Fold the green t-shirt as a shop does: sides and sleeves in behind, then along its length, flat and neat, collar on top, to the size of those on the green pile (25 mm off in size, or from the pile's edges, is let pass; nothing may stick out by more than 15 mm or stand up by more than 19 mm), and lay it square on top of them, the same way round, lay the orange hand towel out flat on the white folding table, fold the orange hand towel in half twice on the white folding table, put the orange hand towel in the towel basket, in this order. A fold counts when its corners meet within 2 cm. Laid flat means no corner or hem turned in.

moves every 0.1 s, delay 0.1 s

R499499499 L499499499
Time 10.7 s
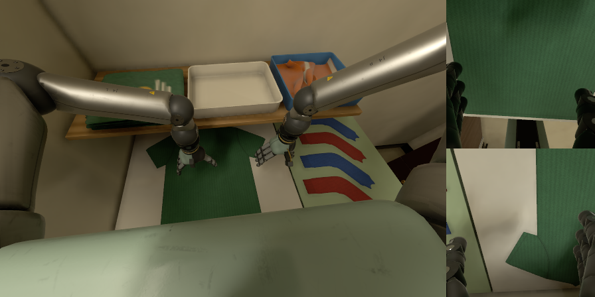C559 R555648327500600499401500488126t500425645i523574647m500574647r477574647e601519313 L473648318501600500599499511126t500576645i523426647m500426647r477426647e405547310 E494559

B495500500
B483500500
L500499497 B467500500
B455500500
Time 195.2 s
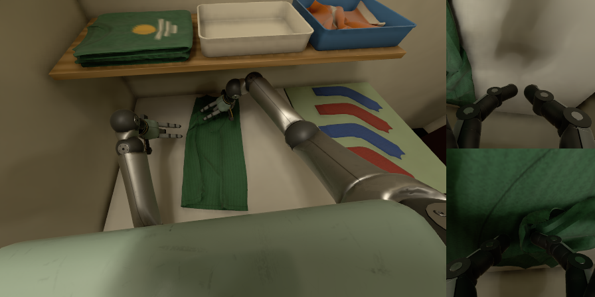C559 R496656403473590534410488459023t500479645i523603629m500519647r477602629e560595317 L426640354499588547401505489007t500513645i523399630m500489646r477401632e447633250 E494559

R500498499e506481510
R500498500e505480509
Re503480509
R500498499500500500500e504480508
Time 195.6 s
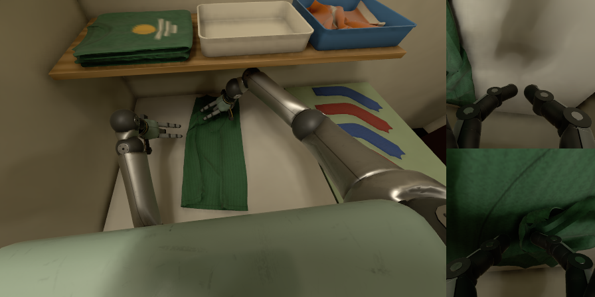C559 R496656403472590534410488459023t500479645i523603629m500519647r477602629e564585322 L426640354499588547401505489007t500513645i523399630m500489646r477401632e447633250 E494559

R500498499e503481507
Re502481507
R503499500e501483506
R507501501500500500500e503485505
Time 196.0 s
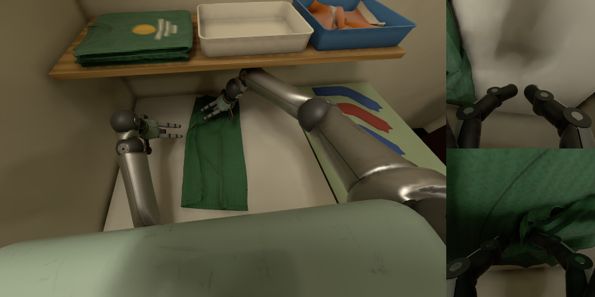C559 R496656403472590534410488459023t500479645i523603629m500519647r477602629e565580324 L426640354499588547401505489007t500513645i523399630m500489646r477401632e447633250 E494559

R512499504
R514499503
R514496503
R512492501
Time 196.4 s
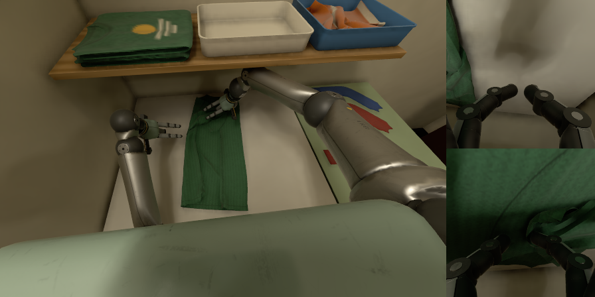C559 R501656405473590534410488459023t500479645i523603629m500519647r477602629e569576325 L426640354499588547401505489007t500513645i523399630m500489646r477401632e446633250 E494559

R510488499
R509485497501500499500
R508483495501500498500
R508481494501500498500
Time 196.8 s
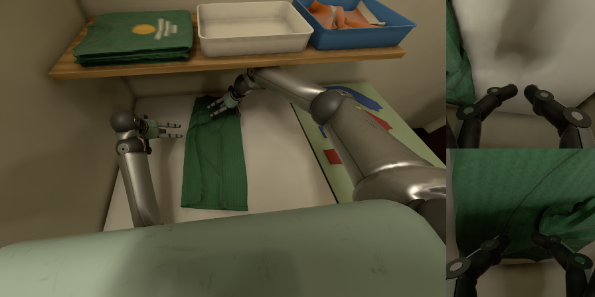C559 R506652404474590534409489459023t500479645i523603629m500519647r477602629e574574325 L426640353499588547401505489007t500513645i523399630m500489646r477401632e447633250 E494559

R508473495502501499500
R500495496501500500500
hold
L501498496
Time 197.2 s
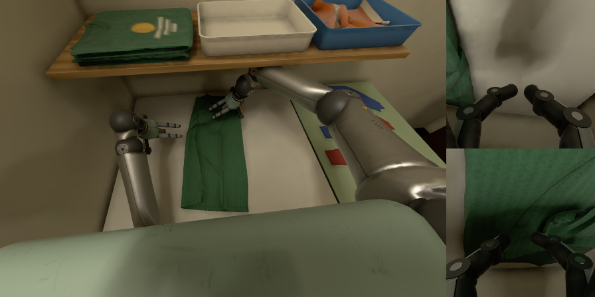C559 R507652400476591533409491459023t500479645i523603629m500519647r477602629e576574322 L426640352499588547401505489007t500513645i523399630m500489646r477401632e447633248 E494559

hold
hold
R500500498500500500500
R500503498
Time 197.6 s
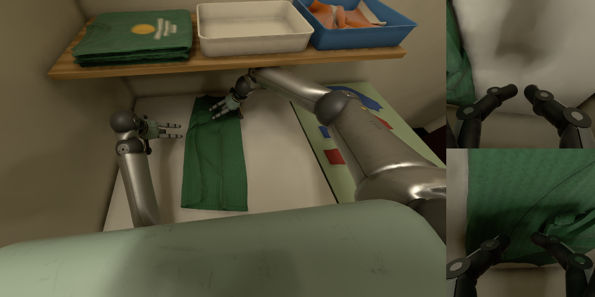C559 R507653401476591533409491459023t500479645i523603629m500519647r477602629e575575324 L426640353499588547401505489007t500513645i523399630m500489646r477401632e447633249 E494559

R500507498
R500509499
hold
hold
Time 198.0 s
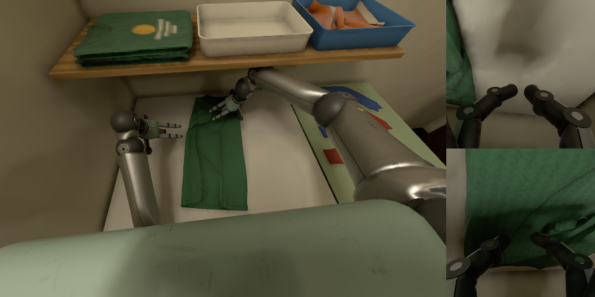C559 R507655402476591533409491459023t500479645i523603629m500519647r477602629e574576325 L426640354499588547401505489007t500513645i523399630m500489646r477401632e446633251 E494559

hold
hold
R500499499
Re496508498
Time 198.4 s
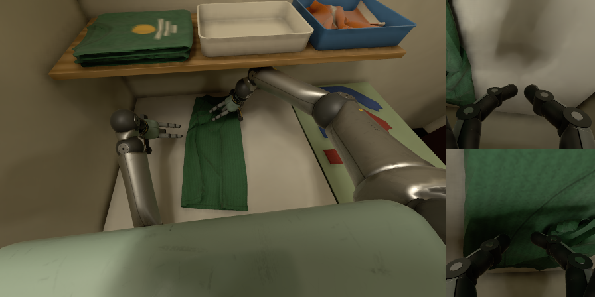C559 R507656402476591533409491459023t500479645i523603629m500519647r477602629e574576324 L426640354499588547401505489007t500513645i523399630m500489646r477401632e446633250 E494559

Re495516495
Re494520493
R500499498e492520493
Re491520493
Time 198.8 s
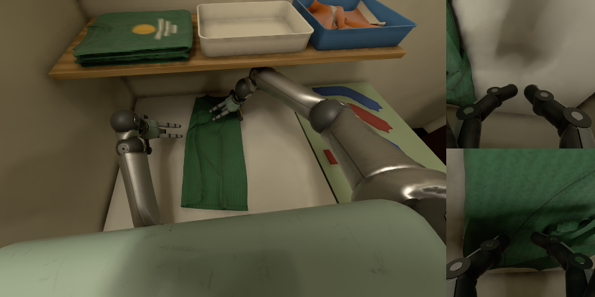C559 R507656402475591533409491459023t500479645i523603629m500519647r477602629e573582322 L426640354499588547401505489007t500513645i523399630m500489646r477401632e446633250 E494559

Re491518493
Re490518493
Re489518492
Re488517492
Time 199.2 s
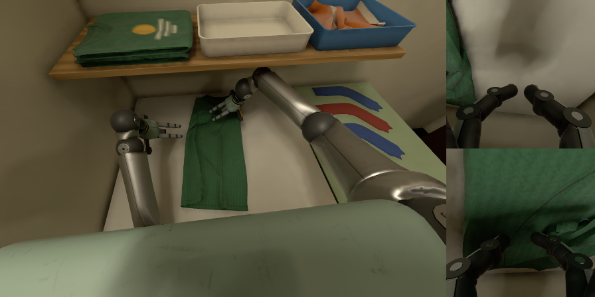C559 R507656402475591533409491459023t500479645i523603629m500519647r477602629e569592318 L426640354499588547401505489007t500513645i523399630m500489646r477401632e446633250 E494559

R500499498500500500500e487516492
Re486515492
Re486515491
R499499499e485515491
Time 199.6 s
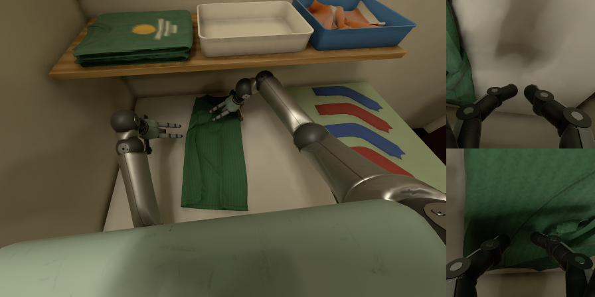C559 R507656402475591533410490458023t500479645i523603629m500519647r477602629e566598315 L426640354499588547401505489007t500513645i523399630m500489646r477401632e446633250 E494559

Re487512493
hold
hold
hold
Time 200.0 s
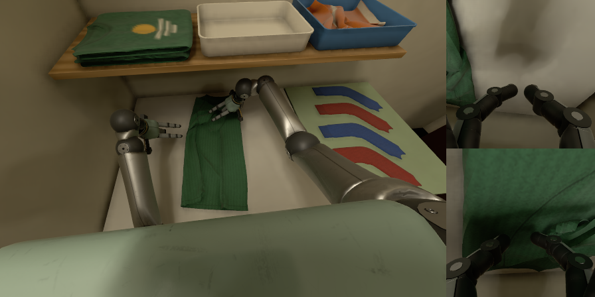C559 R507656402475591533410490459023t500479645i523603629m500519647r477602629e561602312 L426640354499588547401505489007t500513645i523399630m500489646r477401632e447633250 E494559

R500491496502501501500t500497500m500503500
R498484494504501503500t500494500m500506500
R497482492505501504500t500491500m500509499
R497484490505501505500t500489500m500511500
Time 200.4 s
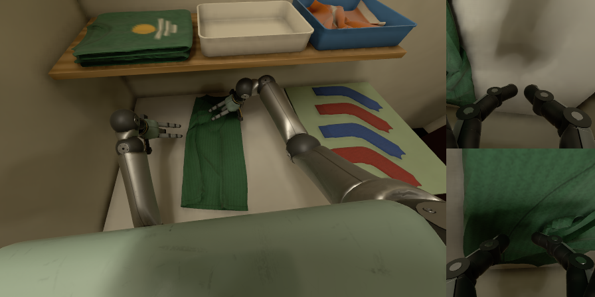C559 R507652401474590536409490459027t500477645i523603629m500521647r477602629e562604310 L426640354499588547401505489007t500513645i523399630m500489646r477401632e446633250 E494559

R495487488505500504500t500488500m500512500
R493491486505498503500t500489500m500511500
R491493483506498502500
R491493481506498502500e504515482
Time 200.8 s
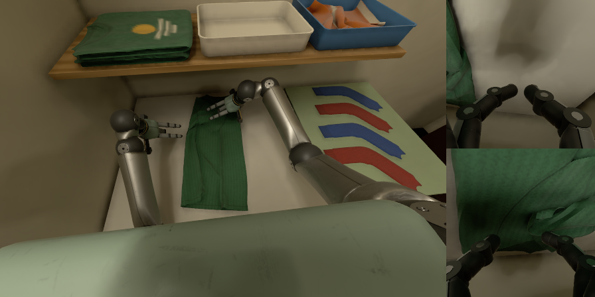C559 R504647396469585542410488458051t500465645i523603629m500534647r477602629e565610305 L426640354499588547401505489007t500513645i523399630m500489646r477401632e446633251 E494559

R490494479505498502500
R490496479505498502500
R490498479504499501500
R490499480504499501500
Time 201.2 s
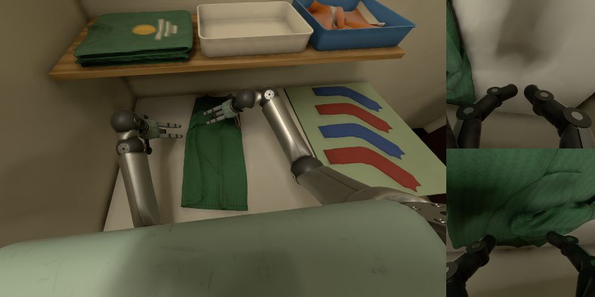C559 R500645388465580548412489454059t500461645i523603629m500538647r477602629e568617297 L426640354499588547401505489007t500513645i523399630m500489646r477401632e447633251 E494559

R494499488
hold
R500499499
hold
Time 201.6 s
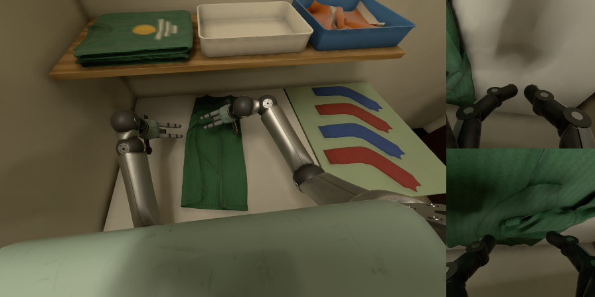C559 R497645383464578551412490453059t500461645i523603629m500538647r477602629e569619293 L426640354499588547401505489007t500513645i523399630m500489646r477401632e446633251 E494559

hold
hold
B495500500
B483500500
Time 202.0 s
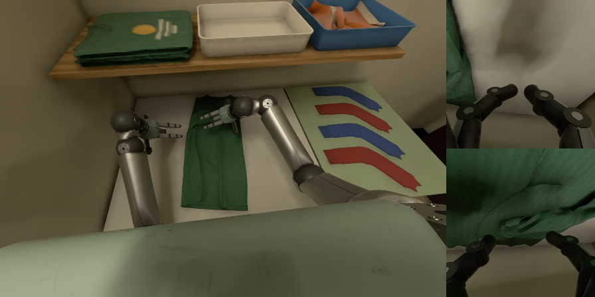C559 R497645383464578551412490453059t500461645i523603629m500538647r477602629e569619293 L426640354499588547401505489007t500513645i523399630m500489646r477401632e446633251 E494559

B468500500
B456500500
B454500500
B462500501
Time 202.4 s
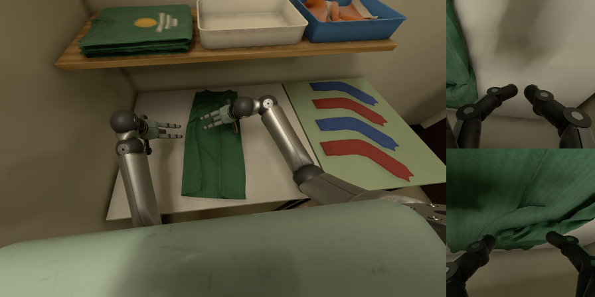C559 R497645382464578551412490453059t500461645i523603629m500538647r477602629e569620295 L426640353499588547401505489007t500513645i523399630m500489646r477401632e446633252 E494559

B479500501
hold
R500503505
hold
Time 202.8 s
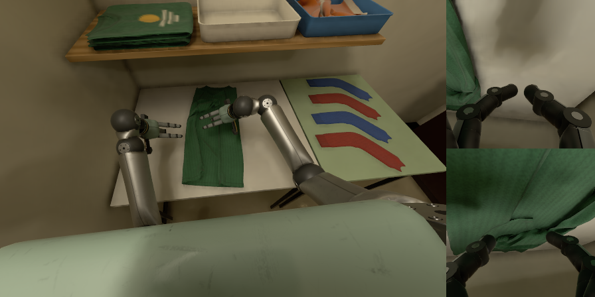C559 R497645383464578551412490453059t500461645i523603629m500538647r477602629e569619294 L426640355499588547401505489007t500513645i523399630m500489646r477401632e446633251 E494559

hold
hold
hold
hold
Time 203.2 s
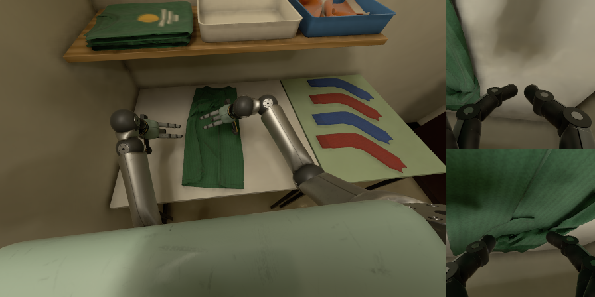C559 R497645383464578551412490453059t500461645i523603629m500538647r477602629e569619293 L426640354499588547401505489007t500513645i523399630m500489646r477401632e446633251 E494559

hold
hold
hold
R494499504499500499500t500504500m500496500
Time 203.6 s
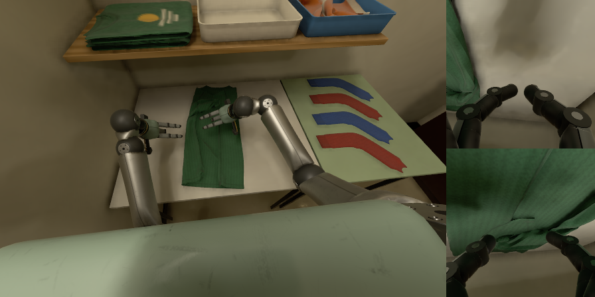C559 R497645383464579551412490453059t500461645i523603629m500538647r477602629e569619293 L426640354499588547401505489007t500513645i523399630m500489646r477401632e446633250 E494559

R488499510498501499500t500507500m500493500
R485499513497501499500t500510500m500490500
R485500513496501498500t500504499m500495499
R484500514496501498500t500515496i500498502m500478494r500497503
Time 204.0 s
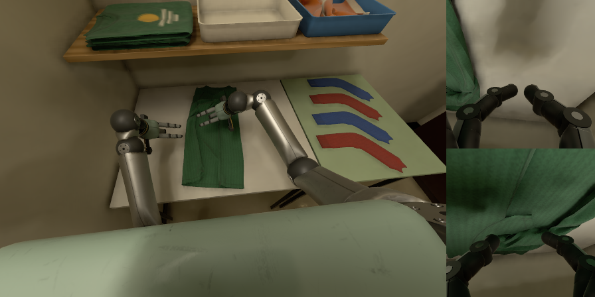C559 R492645388466581547411490455044t500468645i523603629m500530647r477602629e562615299 L426640354499588547401505489007t500513645i523399630m500489646r477401632e446633250 E494559

R484500515497501498500t500502500i500500499m500498500r500501500
R484501516497501498500t500502500m500498500
R484501517496502498500t500512498i500499501m500486496r500497503
R484502517496502498500t500500501i500504496m500503501r500499500
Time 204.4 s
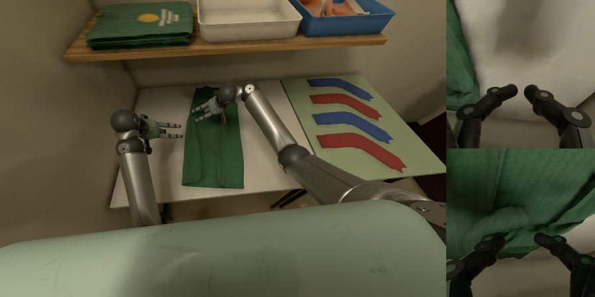C559 R485646395469585544410490457034t500472644i523600632m500524645r477602629e556610305 L426640354499588547401505489007t500513645i523399630m500489646r477401632e446633250 E494559

R484502517496501498500i500504496r500501499
R485502517497501499500r500503497
R487503516498501499500i500502498r500503497
R490505514r500504496
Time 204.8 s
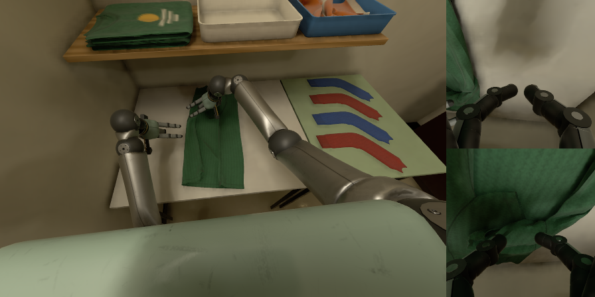C559 R478648403473588539409490459034t500474645i523600632m500526646r477600632e546598314 L426640354499588547401505489007t500513645i523399630m500489646r477401632e447633250 E494559

R490506514
R492507513t500499500r500503498
R493507511
R496504506r500503497
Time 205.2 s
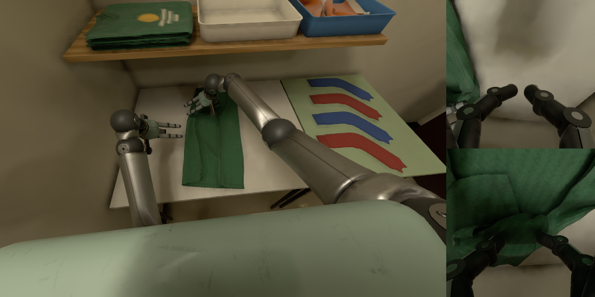C559 R474652409473588539409490459035t500473645i523599632m500526646r477601631e541593317 L426640354499588547401505489007t500513645i523399630m500489646r477401632e447633250 E494559

Rr500502498
Rr500501499
hold
hold
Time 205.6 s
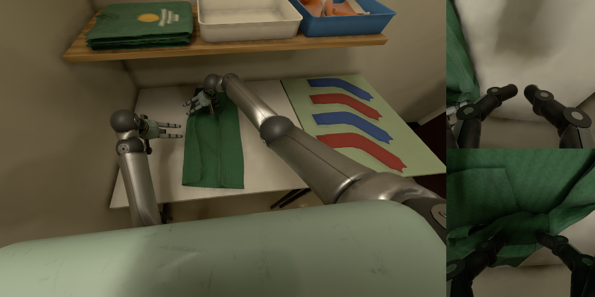C559 R474652410473588539409490459036t500472645i523599632m500526646r477603629e539591318 L426640354499588547401505489007t500513645i523399630m500489646r477401632e447633250 E494559

R501502499
R501505499
R501507499
R501508499
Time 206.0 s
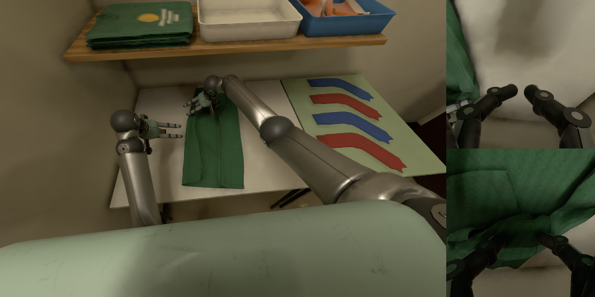C559 R474655410473588539409490460036t500472645i523599632m500526646r477603629e539591317 L426640354499588547401505489007t500513645i523399630m500489646r477401632e447633250 E494559

R501508499
R500508499501500501500
R501507499
R502506499
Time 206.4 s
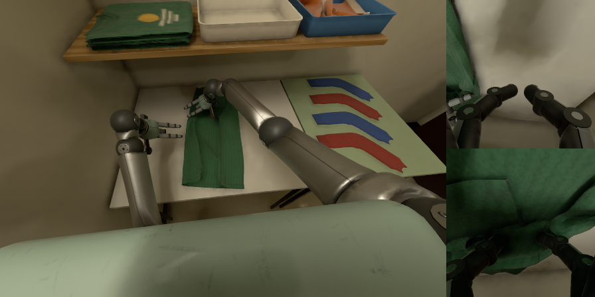C559 R474659411472588540409489459036t500472645i523599632m500526646r477603629e539591317 L426640354499588547401505489007t500513645i523399630m500489646r477401632e447633250 E494559

R501503499
hold
hold
Rt500501500m500499500
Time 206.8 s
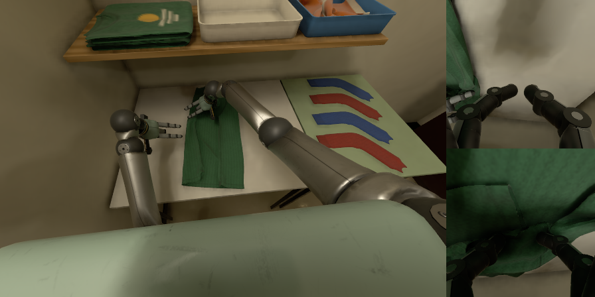C559 R474659411472587540409490459036t500473645i523599632m500526646r477603629e538591317 L426640354499588547401505489007t500513645i523399630m500489646r477401632e447633250 E494559

Rt500505500m500496500
hold
Rm500496500
Rt500505500m500496500
Rt500505500m500496500
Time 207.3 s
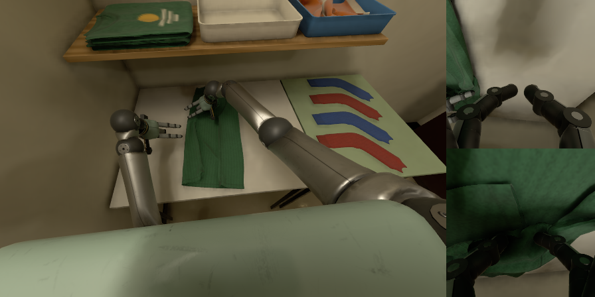C559 R474659411472587540409490459029t500476645i523599632m500523646r477603629e538591317 L426640354499588547401505489007t500513645i523399630m500489646r477401632e447633250 E494559

Rm500496500
Rt500505500m500496500
Rt500505500m500496500
Rt500505500m500496500
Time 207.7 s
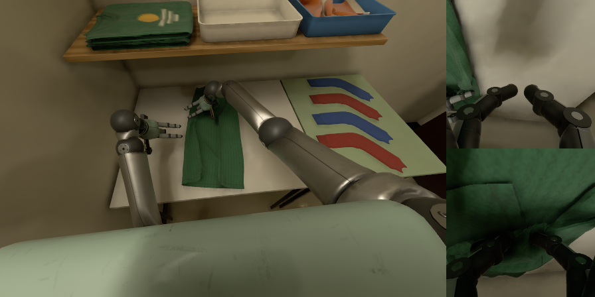C559 R474660411472587540409490459021t500480645i523599632m500519646r477603629e538591317 L426640354499588547401505489007t500513645i523399630m500489646r477401632e447633250 E494559

Rt500505500m500495500
Rt500505500m500495500
Rt500505500m500495500
Rt500505500m500495500
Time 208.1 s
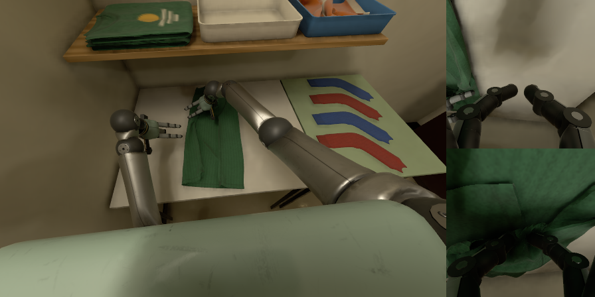C559 R474660411472587540409490459011t500485645i523599632m500514647r477603629e538591317 L426640354499588547401505489007t500513645i523399630m500489646r477401632e447633250 E494559

Rt500505500m500495500
Rt500506500m500494500
Rt500506500m500494500
Rt500506499m500493499
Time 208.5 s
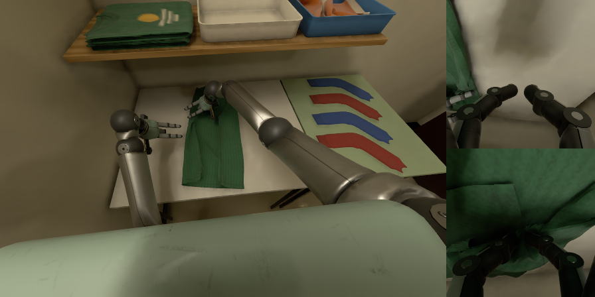C559 R474659411472587540409490459004t500489645i523599632m500511647r477603629e538591317 L426640354499588547401505489007t500513645i523399630m500489646r477401632e447633250 E494559

Rt500507499m500492499
Rt500507497m500489495
Rt500520490i500501499m500470483r500495504
Rt500531480i500498502m500455466r500494505
Rt500535476i500495504m500451459r500494505
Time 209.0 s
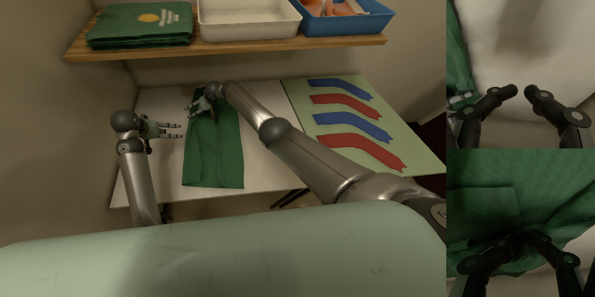C559 R474659411472587540409489459000t500492646i523598633m500509648r477599632e538591317 L426640354499588547401505489007t500513645i523399630m500489646r477401632e447633250 E494559

Ri500493505r500494505
Ri500494505m500451460r500494505
Ri500494504r500493505
Ri500493504r500493504
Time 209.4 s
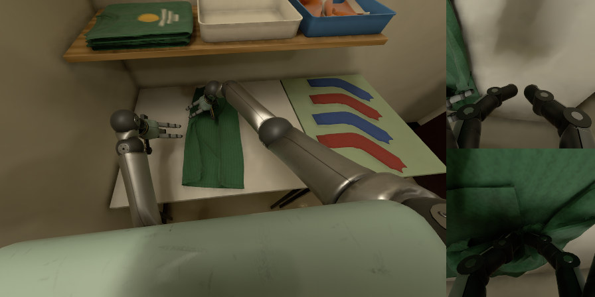C559 R474659411472587540409489459000t500492646i523592638m500509648r477594636e538591317 L426640354499588547401505489007t500513645i523399630m500489646r477401632e447633250 E494559

Ri500495503r500493504
Ri500495503r500493504
Ri500495503r500493504
Rr500493504
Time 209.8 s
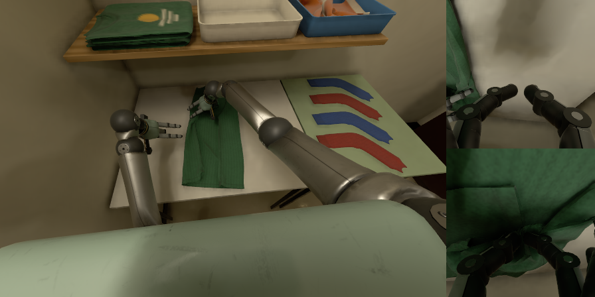C559 R474659411472587540409489459000t500492646i523586642m500509648r477585641e538591317 L426640354499588547401505489007t500513645i523399630m500489646r477401632e447633250 E494559

hold
Rr500497501
hold
Rr500498500
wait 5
R501494498499500501500
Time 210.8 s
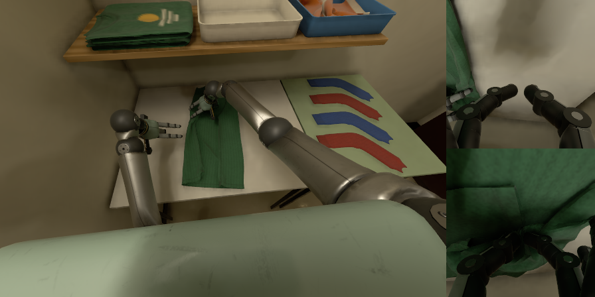C559 R474659411472587540409489459000t500492646i523582644m500509648r477578645e538591317 L426640354499588547401505489007t500513645i523399630m500489646r477401632e447633250 E494559

R501489497498500502500
R501487497499500503500
R502488496499499503500
R503492494
